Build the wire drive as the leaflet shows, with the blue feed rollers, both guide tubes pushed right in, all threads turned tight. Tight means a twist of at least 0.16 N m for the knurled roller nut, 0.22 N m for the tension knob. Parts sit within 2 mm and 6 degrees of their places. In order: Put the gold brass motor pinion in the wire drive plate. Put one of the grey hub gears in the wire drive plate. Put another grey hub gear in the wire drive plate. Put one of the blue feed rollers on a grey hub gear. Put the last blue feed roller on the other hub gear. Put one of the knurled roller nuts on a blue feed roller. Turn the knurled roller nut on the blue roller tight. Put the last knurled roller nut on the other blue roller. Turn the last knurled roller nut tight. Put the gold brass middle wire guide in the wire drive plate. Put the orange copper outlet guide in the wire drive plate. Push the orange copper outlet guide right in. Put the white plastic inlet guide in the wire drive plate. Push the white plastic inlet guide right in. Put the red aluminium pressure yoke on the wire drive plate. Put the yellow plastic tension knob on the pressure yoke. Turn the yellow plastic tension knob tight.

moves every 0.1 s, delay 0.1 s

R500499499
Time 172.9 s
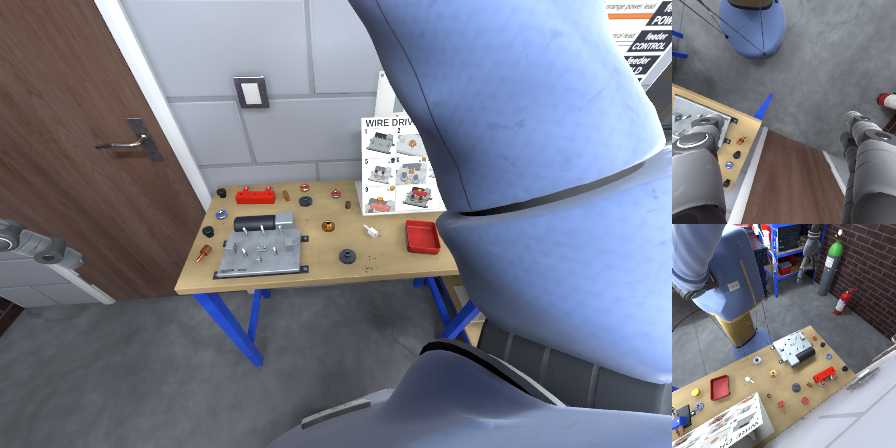C546 R392564286500600500411500455153t500408677i515590678m485590678e487457340

hold
R500500499
Re498499502
hold
Re496497504
Re495497505
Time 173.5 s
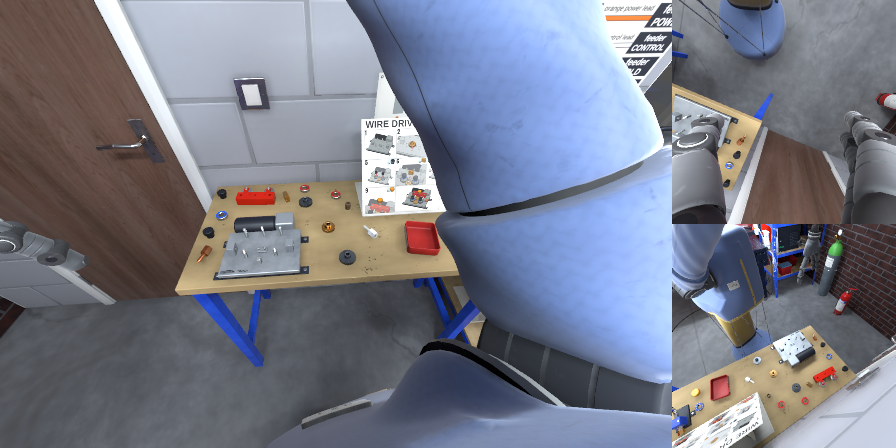C546 R392566286500600500411500455153t500408677i515590678m485590678e487458340

Re495495505
Re495496505
Re495494505
R500500498e494494506
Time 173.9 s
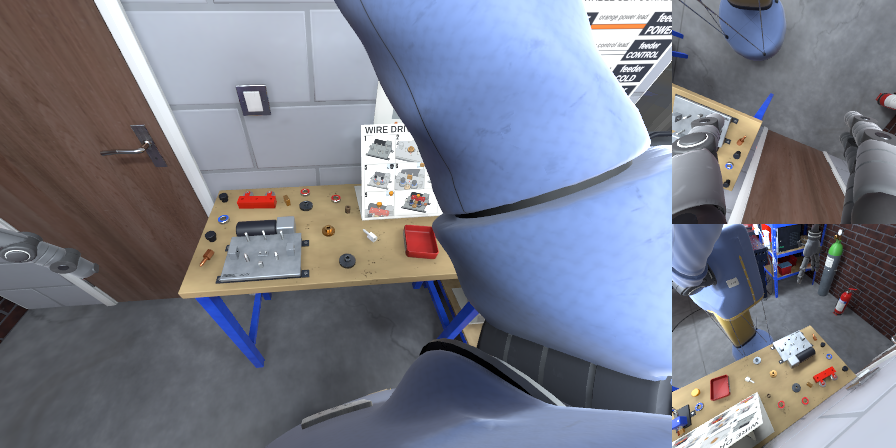C546 R392571286500600500411500455153t500408677i515590678m485590678e485460342

Re493494506
Re493493506
Re493492506
Re493492507
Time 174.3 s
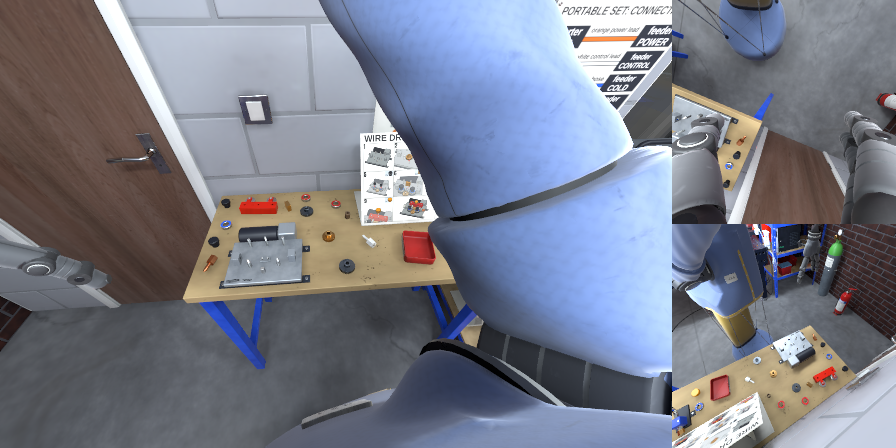C546 R392578286500600500411500455153t500408677i515590678m485590678e483464344

Re493492507
Re493492506
Re493492506
Re492492506
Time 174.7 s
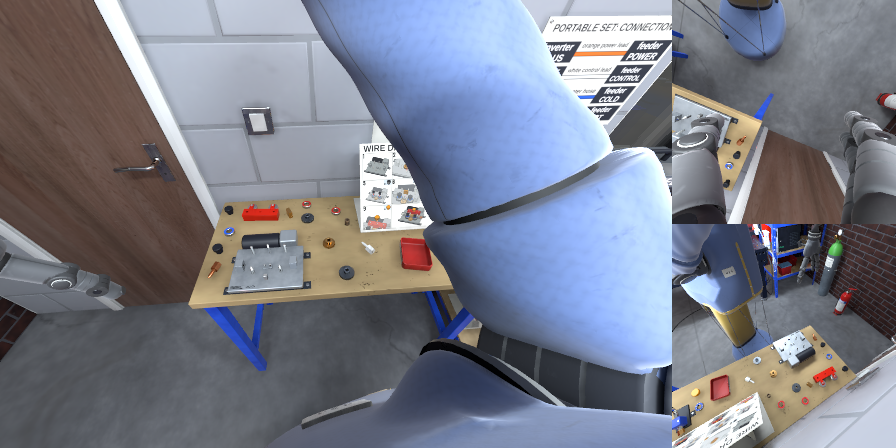C546 R392588286500600500411500455153t500408677i515590678m485590678e479469347

Re492492506
Re492492506
Re492492505
Re492492505
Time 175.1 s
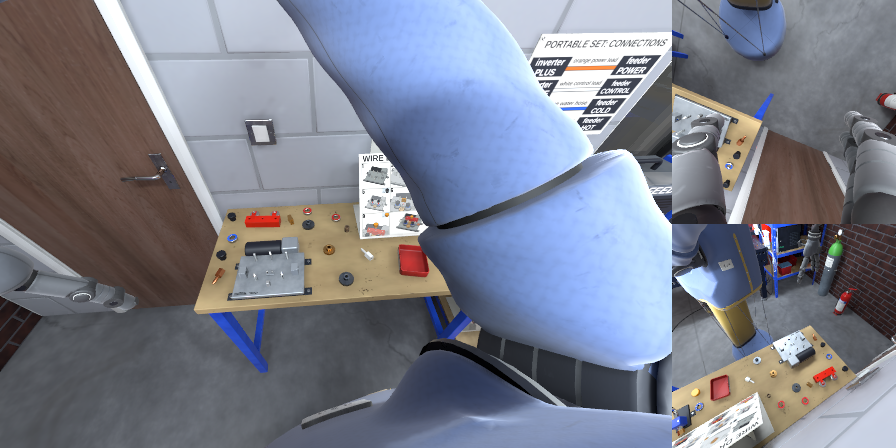C546 R392597286500600500411500455153t500408677i515590678m485590678e475474348

Re492492505
Re492492505
Re493492505
Re493492504
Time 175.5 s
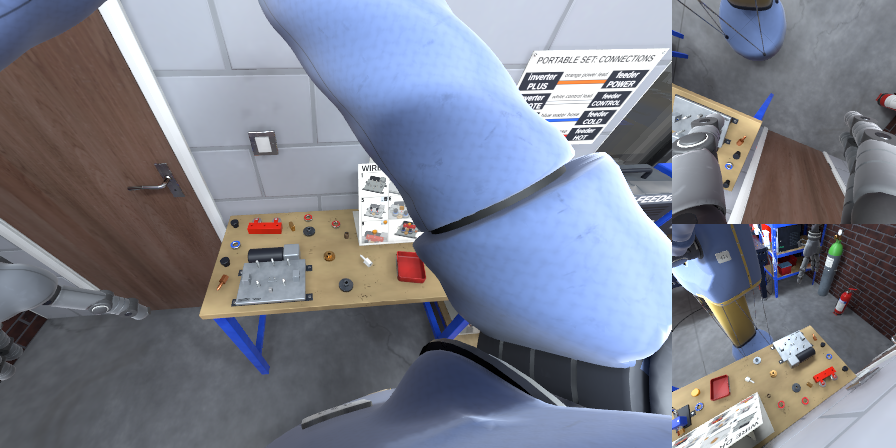C546 R392606286500600500411500455153t500408677i515590678m485590678e472480350

Re493493504
Re493493504
Re493493504
Re493493504
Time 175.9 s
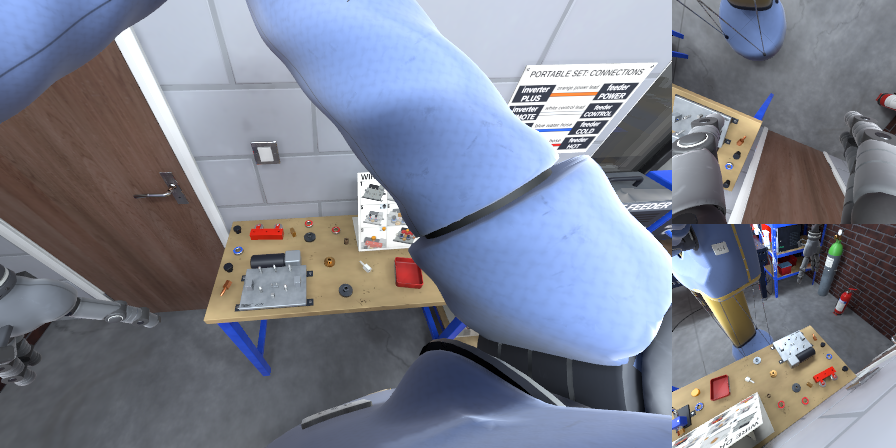C546 R392614286500600500411500455153t500408677i515590678m485590678e469485351

Re493493503
Re495494503
Re496497503
Re497498502
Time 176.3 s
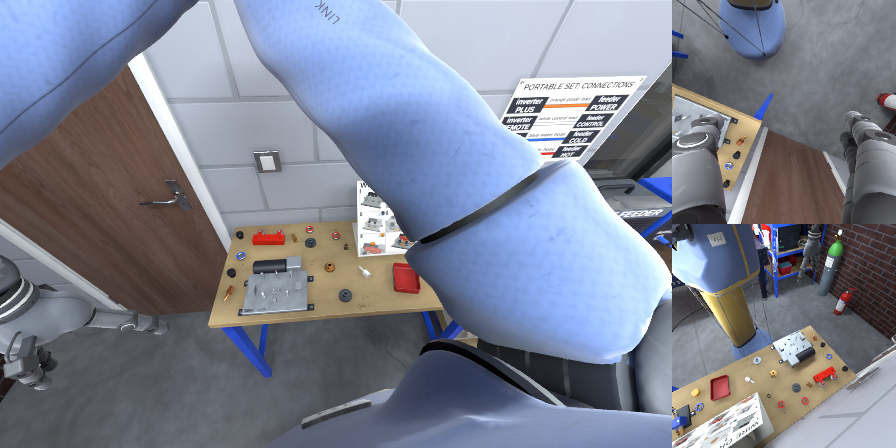C546 R392623286500600500411500455153t500408677i515590678m485590678e466490351

Re498497502
R501497498
Re499499502
hold
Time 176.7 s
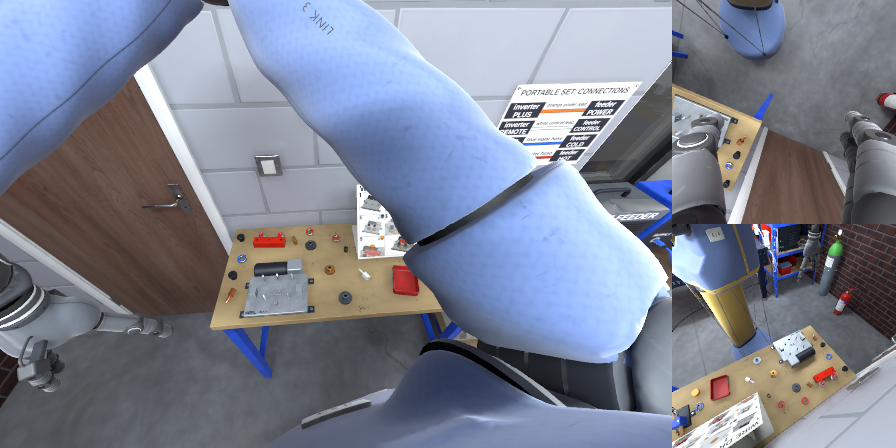C546 R392626286500600500411500455153t500408677i515590678m485590678e465492352

R500499499
hold
hold
hold
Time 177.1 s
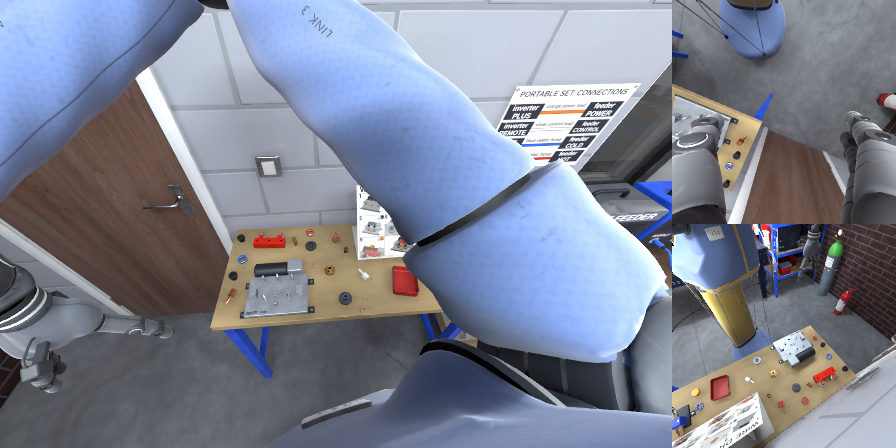C546 R392627286500600500411500455153t500408677i515590678m485590678e465493352

B500503498
B500511494
B499520488
B499529483
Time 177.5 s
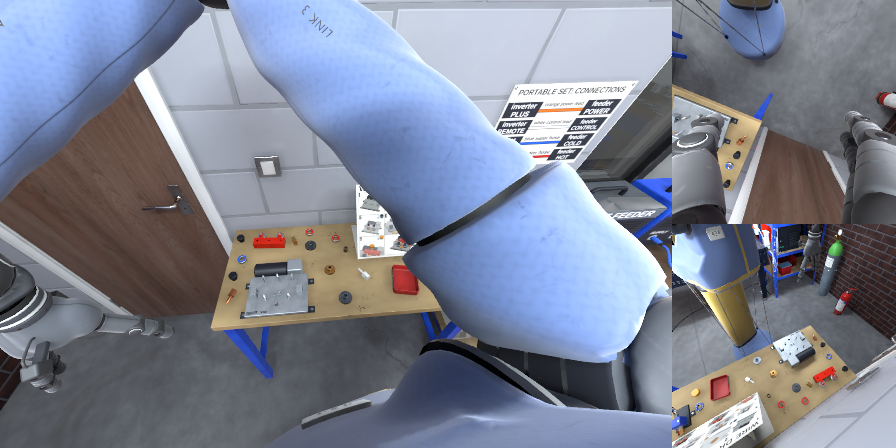C546 R392626286499600500411499455153t500408677i515590678m485590678e464492352

B500537478
R498499498 B500545474
B500551470
B500557466
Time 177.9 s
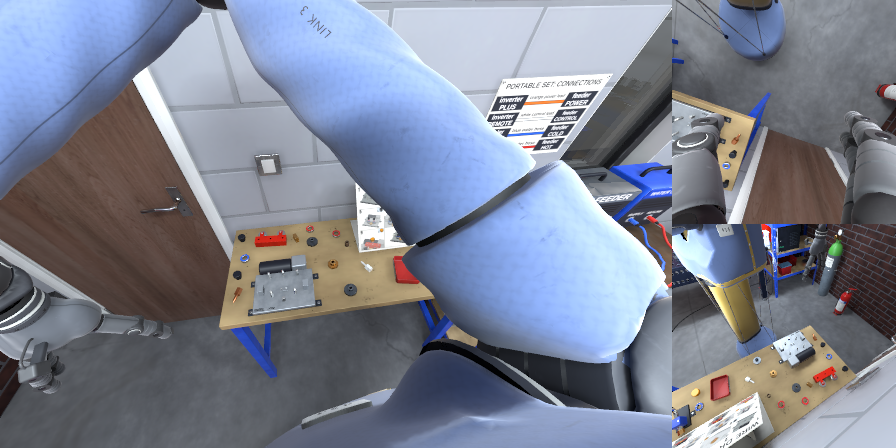C546 R392627286500600500411500455153t500408677i515590678m485590678e465493352

B500562464
B500565462
B500567461
B500568461
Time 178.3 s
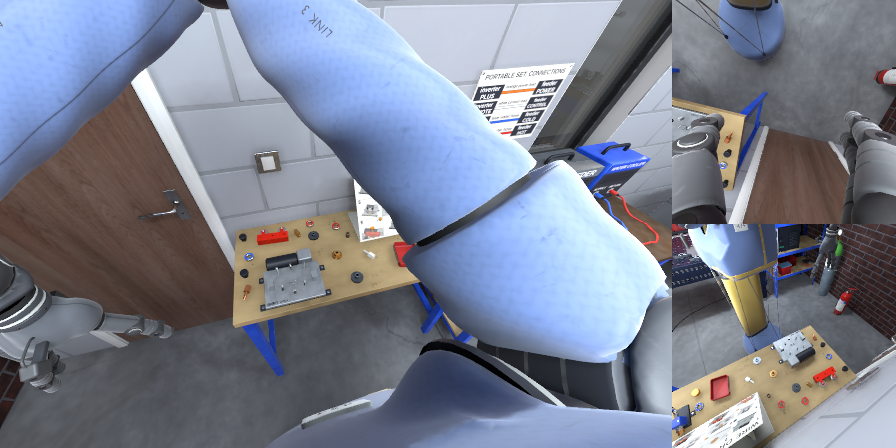C546 R392627286500600500411500455153t500408677i515590678m485590678e466493353

B500567461
B500564462
B500561465
B500556467
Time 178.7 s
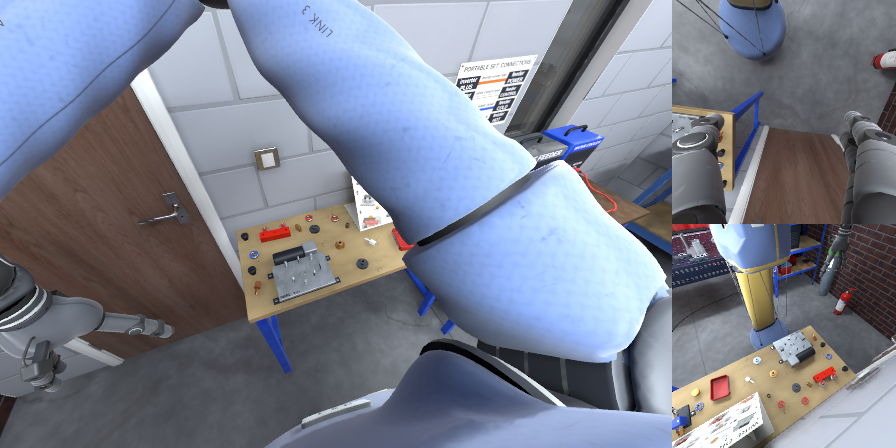C546 R392627286500600500411500455153t500408677i515590678m485590678e466493354

B499550470
B499544475
B500536480
B500528484
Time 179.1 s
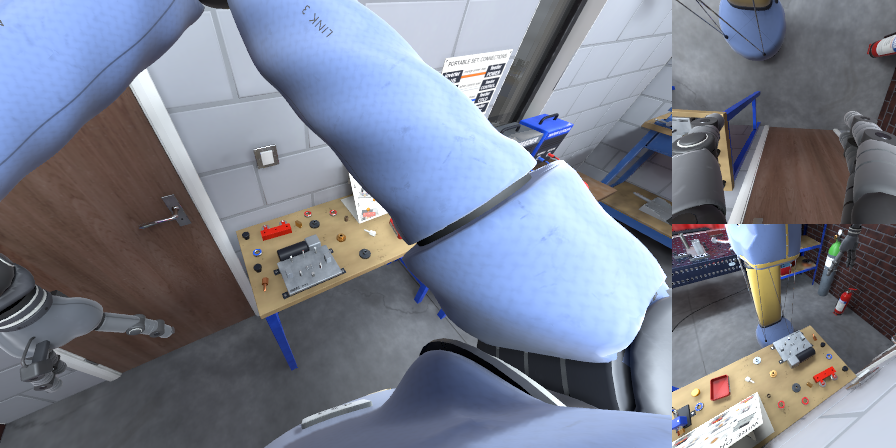C546 R392627286500600500411500455153t500408677i515590678m485590678e466493353

B499519489
B500509494
hold
hold
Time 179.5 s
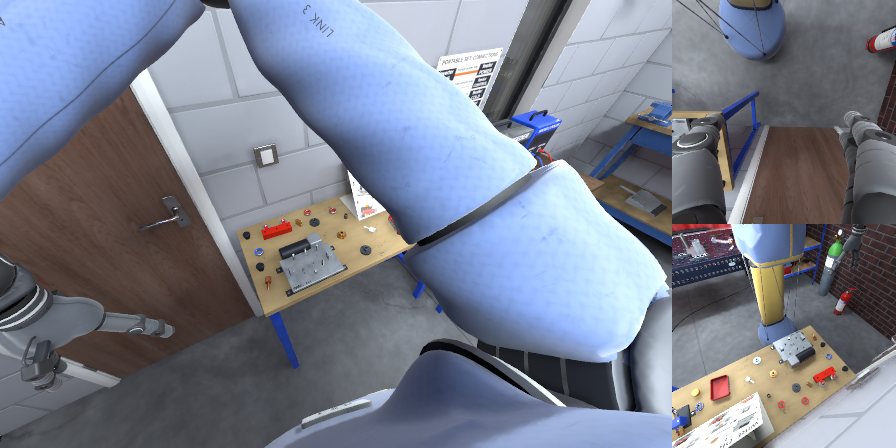C546 R393627286500600500411500455153t500408677i515590678m485590678e466492353

hold
hold
hold
hold
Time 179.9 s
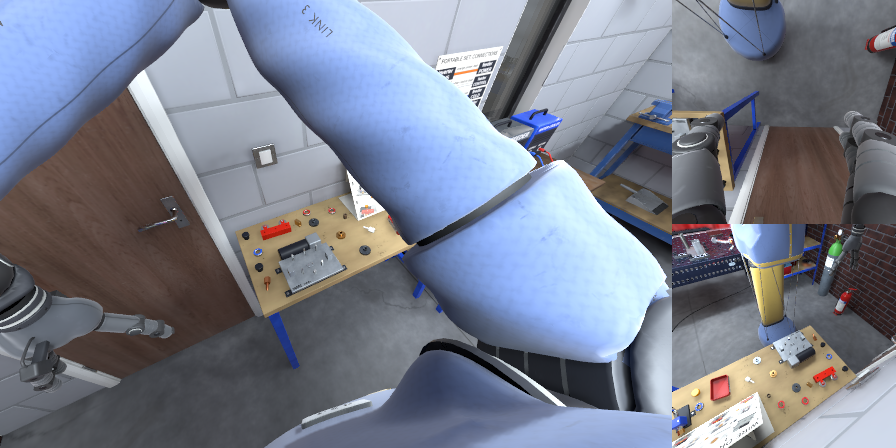C546 R392627286500600500411500455153t500408677i515590678m485590678e465492352

hold
hold
hold
hold
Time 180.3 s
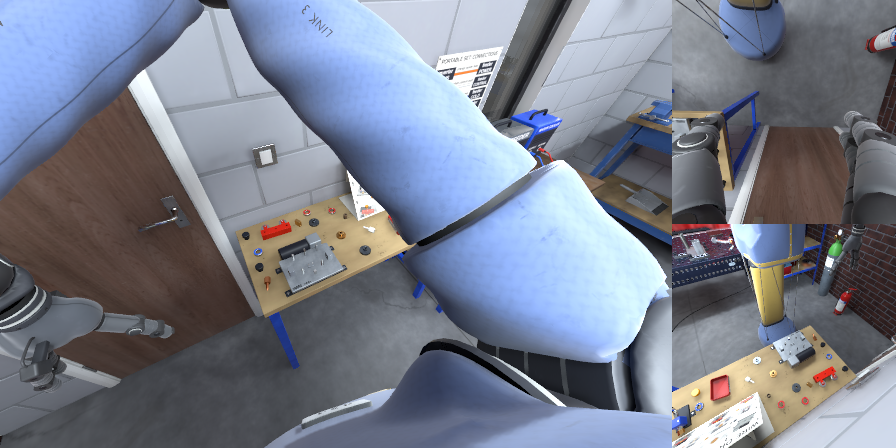C546 R392627286500600500411500455153t500408677i515590678m485590678e465492352

hold
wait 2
R505502505500498500500t500501500i500499500m500499500
R511505513500497500500t500510500i500490500m500490500
R518508521500495500500t500512500i500488500m500488500
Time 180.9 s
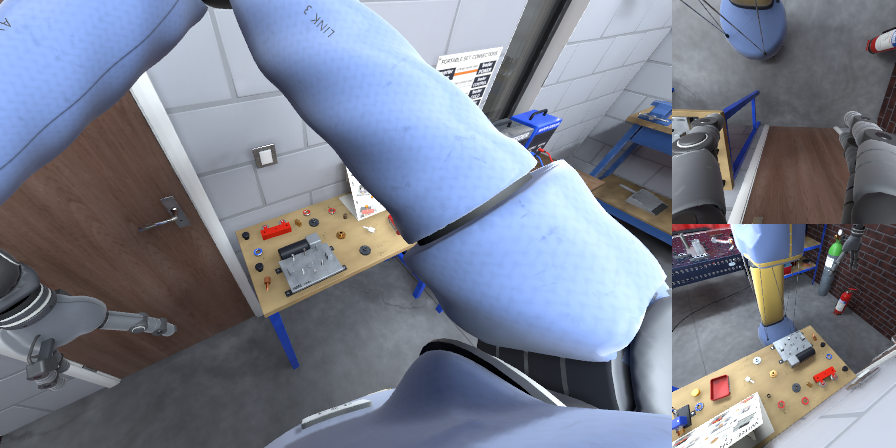C546 R394628289500600500412500453153t500411677i515587679m485587679e467493354

R524510527500493500500t500511499i500489499m500489499
R528512533500491500500t500508499i500490499m500490499e529501523
R532514538500490500500t500507500i500489500m500489500e533501524
R534514540500490500500t500506500i500488500m500488500e536503526
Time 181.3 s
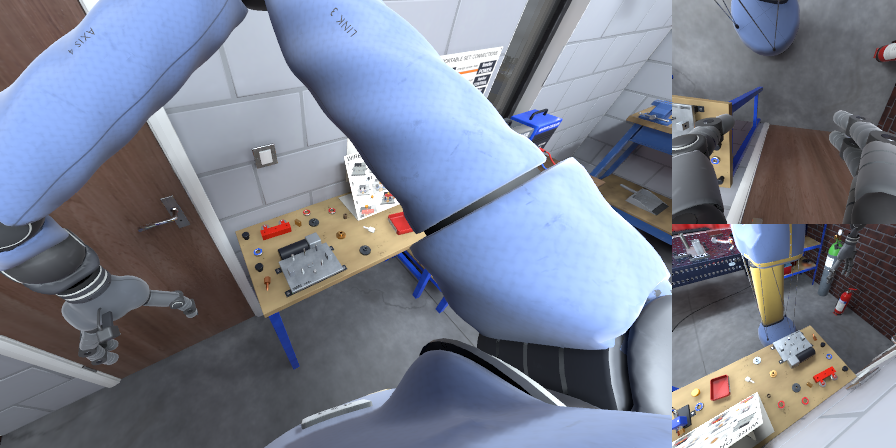C546 R403632300500600500417499444128t500423676i515574678m485574678e475494361

R535515540500490500500t500506500i500488500m500488500e537506526
R534516542501490500500t500507500i500488500m500488500e538506525
R533516541501490500500t500508500i500488500m500488500e538507523
R534516541501490499500t500508500i500488500m500488500e538507521
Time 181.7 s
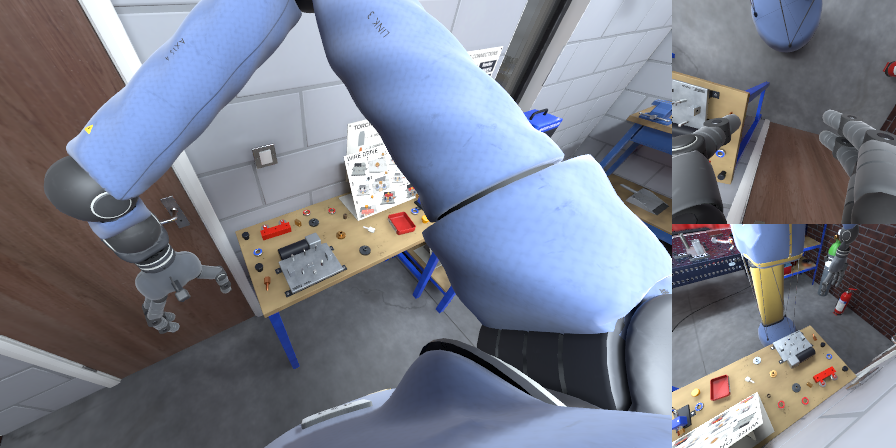C546 R418640319499600500427499432105t500431677i515559678m485559678e491495372

R534516541500490499500t500509500i500488498m500488498e539507520
R533516541500489500500t500509500i500488493m500488493e540508519
R533515540501489500500t500510500i500488488m500488488e539508517
R534516540501490499500t500510500i500489485m500489485e539509516
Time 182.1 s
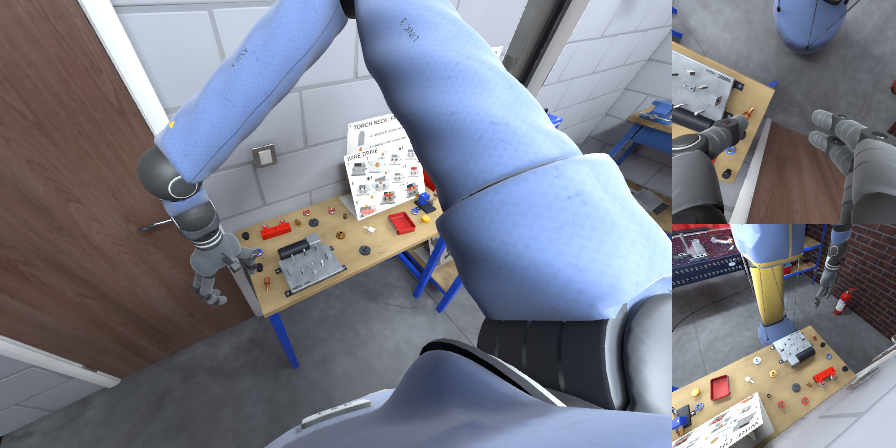C546 R432647337499600499439499421079t500442677i515543674m485543674e508498380

R534515540501490499500t500510498i500496492m500496492e539509514
R533516541501490500500t500512491i500497494m500497494e540508513
R533515541501490500500t500512485e545519516
R534515541500489500500t500511488i500500499m500500499e552531519
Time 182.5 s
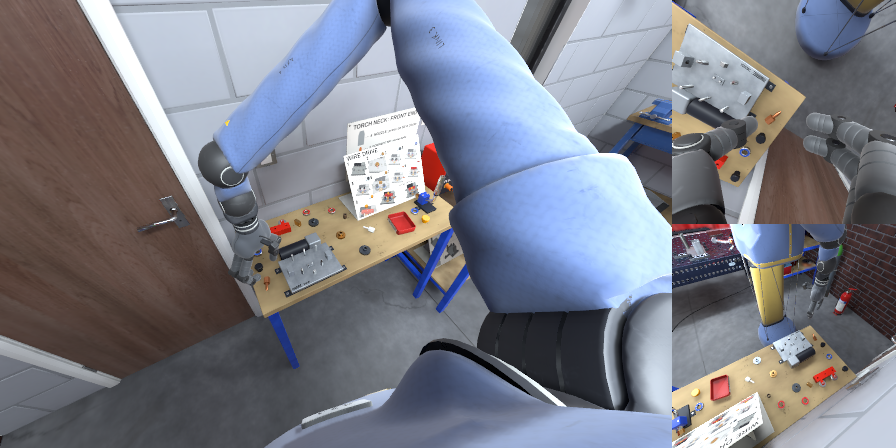C546 R448655357499600500453499412054t500459669i515535661m485535661e530503388

R534516541500489499500t500508498i500496498m500496498e555539519
R534516541501490499500t500497504i500500499m500500499e549532513
R533516540501490500500t500499499e548530509
R532515540501490500500t500502495i500499500m500499500e547529507
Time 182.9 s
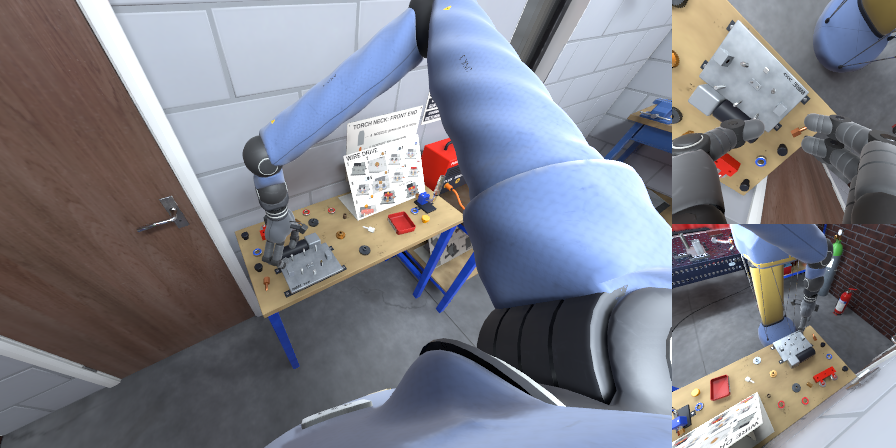C546 R461661373500600499466499406048t500463666i515533660m485533660e546514393

R533516540501490500500t500508495i500494498m500494498e547533505
R533516541501489500500t500501495i500501500m500501500e544531502
R534517541501490500500e538524500
R534516541501490500500t500497498i500504501m500504501e536522498
